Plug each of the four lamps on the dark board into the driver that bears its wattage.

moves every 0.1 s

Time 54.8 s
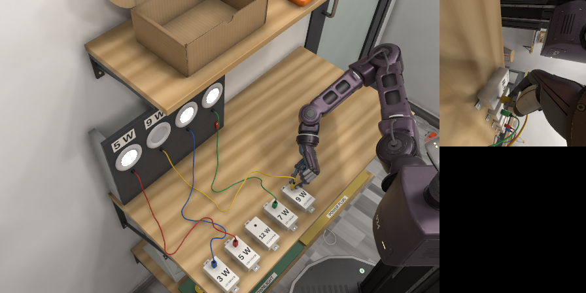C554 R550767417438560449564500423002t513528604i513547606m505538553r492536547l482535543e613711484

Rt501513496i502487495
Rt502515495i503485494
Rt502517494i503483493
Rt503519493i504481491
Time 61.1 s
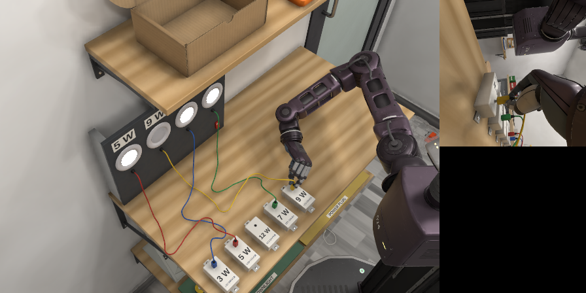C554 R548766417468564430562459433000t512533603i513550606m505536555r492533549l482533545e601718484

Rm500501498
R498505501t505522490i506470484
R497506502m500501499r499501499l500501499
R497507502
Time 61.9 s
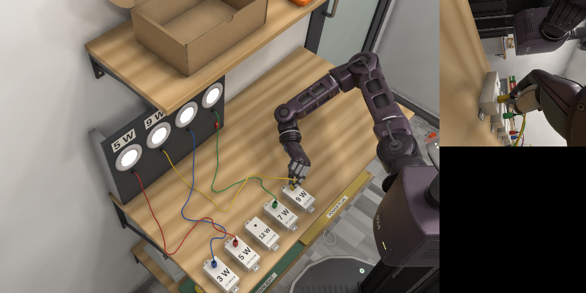C554 R548768418468563430562458434000t513535603i513552606m506538553r491535547l482535543e600719484

R496509502
R496509502
hold
hold
R498505500t502515493i505473489
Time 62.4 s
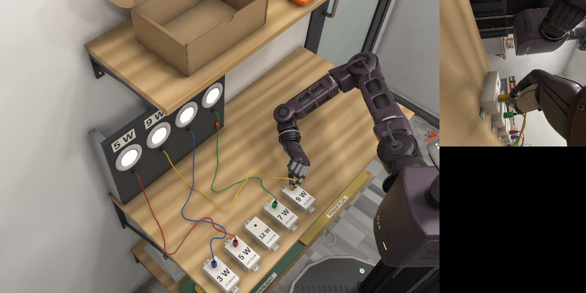C554 R547768419468563429562458434000t512538602i512554607m506538553r491536547l482535543e599719484

R499503499502500500500t501505498i502490498
R500501499501500500500t500499500i500501500
R500499500500500500500t500497500i499503500
R502494502t500495500i499504499
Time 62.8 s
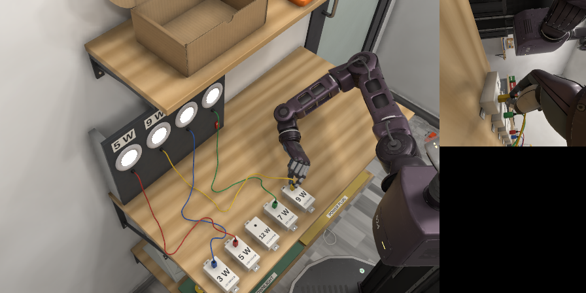C554 R548768419468563430562458434000t512536602i512556607m506538553r491536547l482535543e600719484

R504488505500502499500t500482501i500511498m500498503r500500503l500500502
R505480509501504497500t500482502i500509498m500499506r500499503l500499502
R506473511502506495500i501504499m500500506r500498506l501498505
R507466512504510492500m500500505r500499504l500499503e531488499
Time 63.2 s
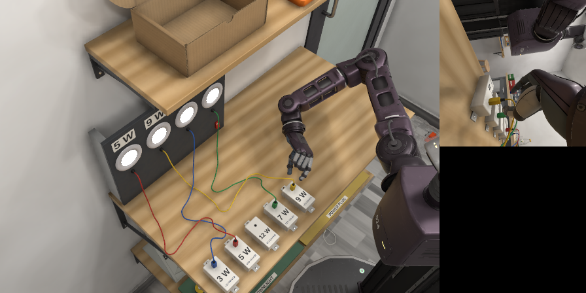C554 R549762422467565431559457431018t512520604i512565605m506536557r491535549l482534544e606715484

R507461512505514489500t500497501m500500504r500500503
R507463510505516487500i500499500r500500502l500500501
R506468509505517487500l500500501
R504475507505514489500r500500502
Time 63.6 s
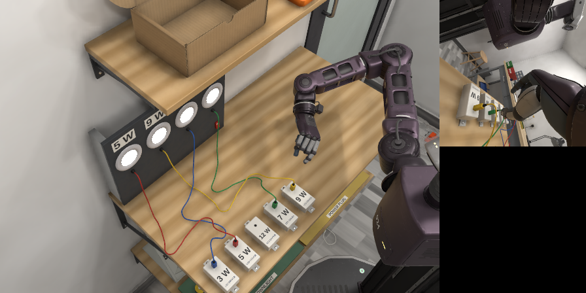C554 R552747427466575443537455419022t512516605i513564605m506536562r492534554l482533547e620709483

R502482505503510492500l500500501
R501490503502505495500r500500501l501500501
Rl501500501
R499500499500500500500
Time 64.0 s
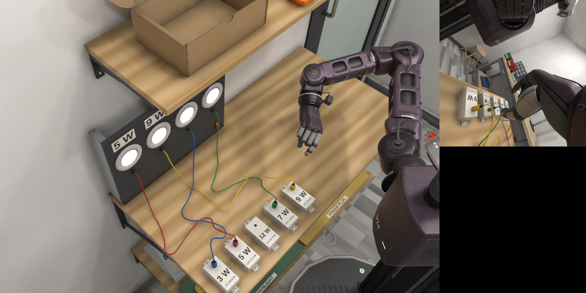C554 R553741430467581451522456413022t512516605i513564605m506536562r492534555l482533549e624707481

Rl500500501
hold
hold
hold
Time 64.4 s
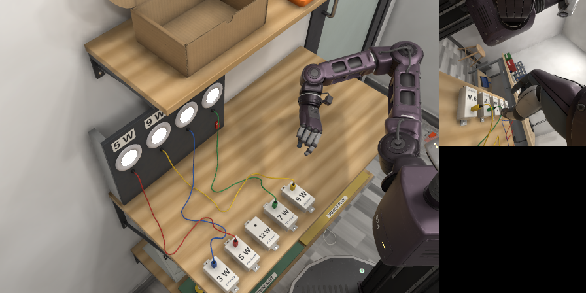C554 R553741430466580451522456413022t512516605i513564605m506536562r492534555l482533550e624707481

hold
R500500499
hold
hold
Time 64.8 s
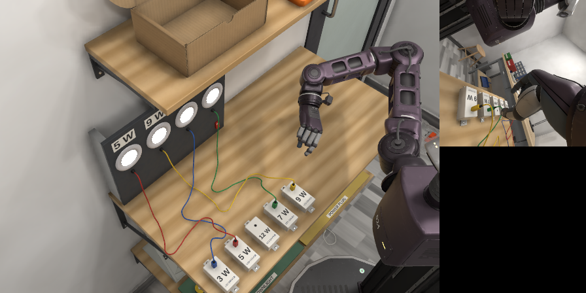C554 R553741430466580451522456413022t512516605i513564605m506536562r492534555l482533550e624707481

done
